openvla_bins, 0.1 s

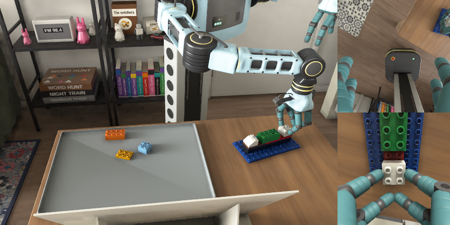R 391 43 961, 1 82 58, -36 -54 76, 26, tips 19 -21 131, 19 21 131, -19 7 127, -19 -7 127. L 505 -249 974, 1 81 58, -82 34 -46, 112, tips 19 66 131, 19 -66 131, -19 -66 131, -19 66 131. Base. Camera 655, -1 -81 -58

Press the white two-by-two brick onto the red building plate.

128 129 129 128 127 130 24 128 131 126 128 123 125 128 123 126 128 133 126 128 128 128 128 128 128 255 128 128 128 128 128 128 128 128 128 128 128 128 128 128 128
